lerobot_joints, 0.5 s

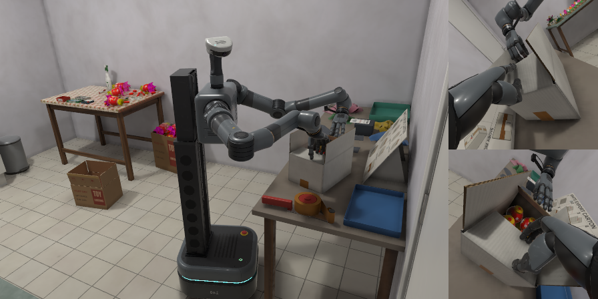R joints 42 78 -41 128 84 -56 3, 513 -149 169, -1 0 -100, 58 82 0, 50, tips 17 14 124, 26 79 125, 6 80 124, -16 82 121. L joints 57 21 -11 59 88 -101 -71, 634 76 152, -8 -31 -95, 23 92 -32, 51, tips 28 -81 94, 33 -144 96, 6 -153 101, -22 -144 97. Torso joints 585. Base. Camera 324 -1571 820, -15 90 -40, 99 14 -5
{"right_j1.pos": 42.5, "right_j2.pos": 77.8, "right_j3.pos": -40.8, "right_j4.pos": 128.3, "right_j5.pos": 83.9, "right_j6.pos": -56.1, "right_j7.pos": 3.4, "right_grip.pos": 52, "right_thumb_x.pos": 17.2, "right_thumb_y.pos": 13.6, "right_thumb_z.pos": 123.6, "right_index_x.pos": 26.5, "right_index_y.pos": 79.3, "right_index_z.pos": 124.6, "right_middle_x.pos": 5.6, "right_middle_y.pos": 80.2, "right_middle_z.pos": 124.1, "right_ring_x.pos": -15.7, "right_ring_y.pos": 82.0, "right_ring_z.pos": 121.5, "left_j1.pos": 56.5, "left_j2.pos": 20.9, "left_j3.pos": -11.0, "left_j4.pos": 59.5, "left_j5.pos": 87.8, "left_j6.pos": -101.0, "left_j7.pos": -71.3, "left_grip.pos": 53, "left_thumb_x.pos": 27.9, "left_thumb_y.pos": -81.3, "left_thumb_z.pos": 94.4, "left_index_x.pos": 33.4, "left_index_y.pos": -143.8, "left_index_z.pos": 95.7, "left_middle_x.pos": 5.6, "left_middle_y.pos": -153.3, "left_middle_z.pos": 101.0, "left_ring_x.pos": -21.9, "left_ring_y.pos": -144.3, "left_ring_z.pos": 97.3, "t1.pos": 584.8, "forward.pos": 0.0, "left.pos": 0.0, "turn_left.pos": 0.0}

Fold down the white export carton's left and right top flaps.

{"right_j1.pos": 41.7, "right_j2.pos": 77.9, "right_j3.pos": -41.5, "right_j4.pos": 128.6, "right_j5.pos": 81.3, "right_j6.pos": -55.2, "right_j7.pos": 5.4, "right_grip.pos": 52, "right_thumb_x.pos": 17.1, "right_thumb_y.pos": 13.7, "right_thumb_z.pos": 123.6, "right_index_x.pos": 26.4, "right_index_y.pos": 80.4, "right_index_z.pos": 124.8, "right_middle_x.pos": 5.6, "right_middle_y.pos": 79.9, "right_middle_z.pos": 124.2, "right_ring_x.pos": -15.6, "right_ring_y.pos": 80.9, "right_ring_z.pos": 121.7, "left_j1.pos": 56.8, "left_j2.pos": 20.8, "left_j3.pos": -11.5, "left_j4.pos": 59.3, "left_j5.pos": 87.6, "left_j6.pos": -101.3, "left_j7.pos": -72.1, "left_grip.pos": 53, "left_thumb_x.pos": 28.0, "left_thumb_y.pos": -81.4, "left_thumb_z.pos": 93.8, "left_index_x.pos": 33.8, "left_index_y.pos": -146.5, "left_index_z.pos": 92.9, "left_middle_x.pos": 5.6, "left_middle_y.pos": -150.8, "left_middle_z.pos": 103.3, "left_ring_x.pos": -22.2, "left_ring_y.pos": -144.3, "left_ring_z.pos": 97.3, "t1.pos": 584.4, "forward.pos": 0.0, "left.pos": 0.0, "turn_left.pos": 0.0}
